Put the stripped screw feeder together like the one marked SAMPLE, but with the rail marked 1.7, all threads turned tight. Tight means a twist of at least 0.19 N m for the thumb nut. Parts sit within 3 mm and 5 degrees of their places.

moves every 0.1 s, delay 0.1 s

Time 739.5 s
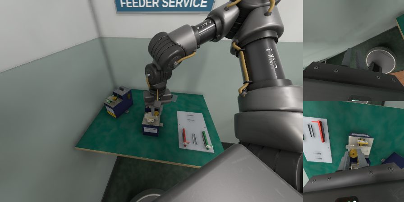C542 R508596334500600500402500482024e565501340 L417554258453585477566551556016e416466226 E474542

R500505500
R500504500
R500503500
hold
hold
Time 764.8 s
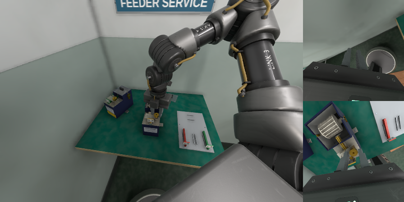C542 R509598334499600501595501469029e565503342 L417554258453585477566551556016e416466226 E474542

R500500500500439500500
R500500500500439500500e500499499
R500500500501438500500
R500500500501439500500
R500500499500439500500e499500500
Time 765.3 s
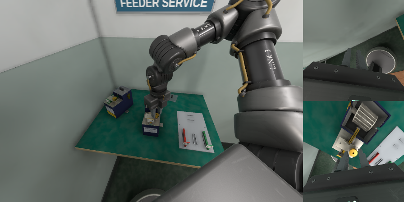C542 R509598334499600501572501569029e566502341 L417554258453585477566551556016e416466226 E474542

R500500500500438500500
R500500500501438500500
R500500500501439500500e499499499
R500500499500439499500
R500500500500439499500
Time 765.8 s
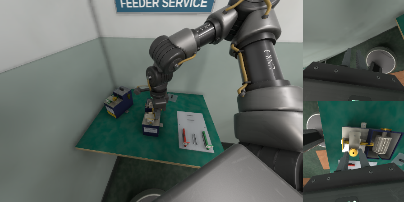C542 R509598334499600500473500596029e565502341 L417555257453585477566551555016e416466226 E474542

R500500500500439500500e499499499
R500500500500439500500
R500499500500443500500
R500500500500450500500
R500503500500463500500e498500500
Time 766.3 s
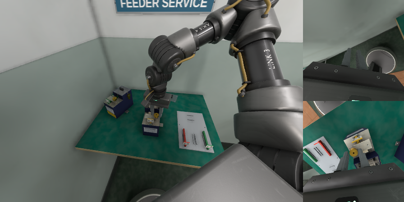C542 R509598334500600500403500526029e565502341 L417555258453585477566551556016e416466226 E474542

R500508500500478500500
R500508500500491500500
R500505499500497500500
hold
R500500500
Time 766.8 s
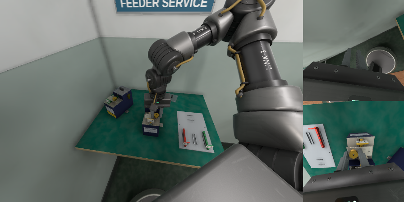C542 R509601333500600500400500497029e564503342 L417555257453585477566551555016e416466226 E474542

hold
R500500500500500500470
hold
hold
R500500500
R500500500500503500500
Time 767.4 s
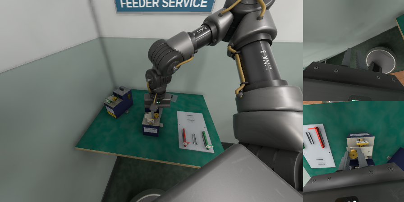C542 R509601334500600500400500497024e564503342 L417555257453585477566551555016e416466226 E474542

R500500500500517500500
R500500500500533500500
R500500500500548500500e500500500
R500500500500557500500
R500500500500561500500e501500500
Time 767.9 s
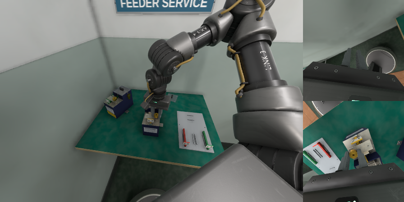C542 R509601334500600500411500546024e564504342 L417555258453585477566551556016e416466226 E474542

R500500500500562500500
R500500500500563501500e501500499
R500500500500562501500
R500500500500562501500
R500500500500562500500e500500500
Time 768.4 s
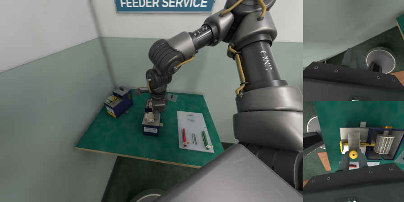C542 R508601334499600500500500600024e564504342 L417554257453585477566551556016e416466226 E474542

R500500500499563500500
R500500500499563500500e500499500
R500500500500563501500
R500500500500563501500e499499500
R500500500500563501500
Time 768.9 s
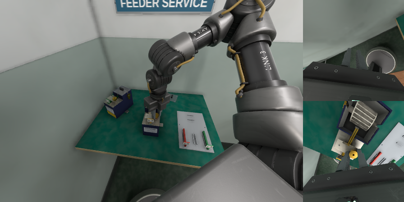C542 R509601334499600501589500546024e564504342 L417554258453585477566551556016e416466226 E474542

R500500500499562500500e499500500
R500500500499563501500
R500500500500562501500e500500499
R500500500500563501500
R500500500500562500500e499499500
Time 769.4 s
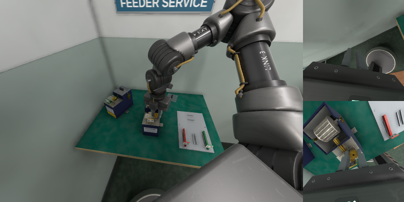C542 R509601334500600501581501442024e564504342 L417554258453585477566551555016e416466226 E474542

R500500500500563500500
R500500500500563501500e500499500
R500500500500563501500
R500500500499561501500
R500500500499553500500e500501500
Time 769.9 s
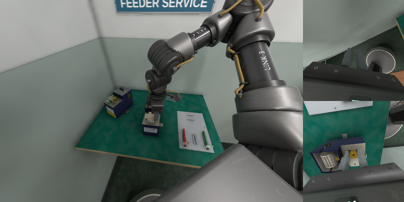C542 R509601334500600501486501401024e564504343 L417555258453585477566551556016e416466226 E474542

R500500500500540500500
R500500500501523500500
hold
hold
hold
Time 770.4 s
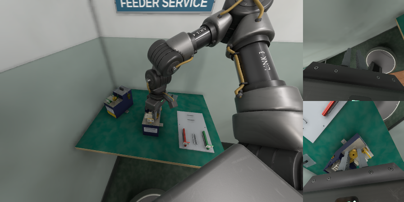C542 R509601334500600501442501419024e564504343 L417554257453585477566551556016e416466225 E474542

R500500500500500500510
R500500500500500500505
hold
hold
R500495500500498500500
R500486501500496500500
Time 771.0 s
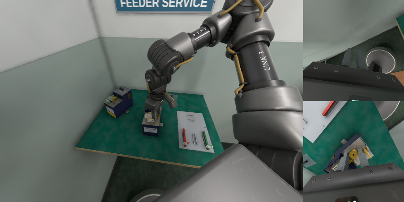C542 R509601334500600501442501419029e564504343 L417554257453585477566551555016e416466225 E474542

R500481504500487500506
R499484508500475500500e505491493
R498490512500465500513e503494496
R498495516500461500500e501497498
R498497518500461500506
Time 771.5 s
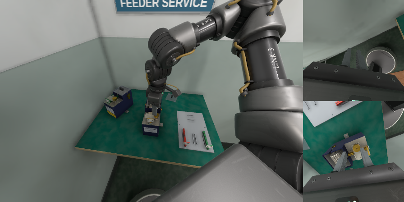C542 R508594338500600501476501403042e566501340 L417554258453585477566551556016e416466226 E474542

R498498519500460500500
R498498518500460500506
R498499516501460500500e497498499
R498499514501460500500
R498500512501460500500
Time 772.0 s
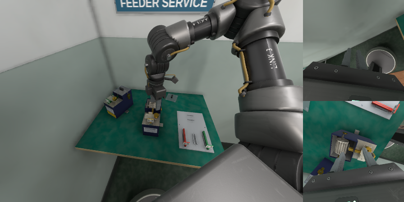C542 R507593346500600500544501410054e566501340 L417554257453585477566551556016e416466226 E474542

R498501513500459500500
R499502515500460500500
R499503516500462500503e497506504
R498504515501464500500e497508505
R498506512501470500500
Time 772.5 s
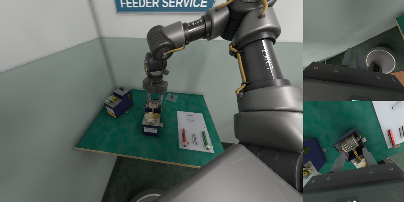C542 R506594354499600500591500459056e565502341 L417554257453585477566551555016e416466226 E474542

R499506510501479500500
R500505506500488500500
R500503503500495500500
hold
R500500499
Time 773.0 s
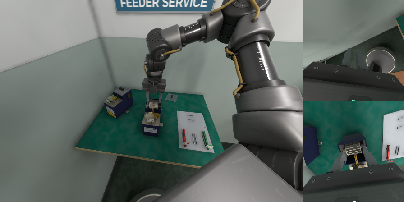C542 R506596357499600500599501486057e563504343 L417554257453585477566551556016e416466225 E474542

hold
hold
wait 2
R499508500
R499516500500499499500
R500519500
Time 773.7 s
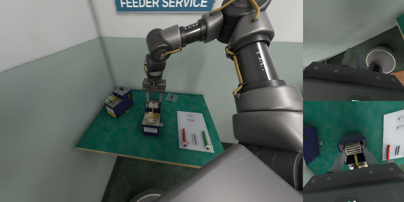C542 R506597357499600500599501485057e563505343 L417554258453585477566551556016e416466226 E474542

R500515501500500500460
R500509500500500500460
R500503500500500500460
R500500500500500500460
R500500500500500500490
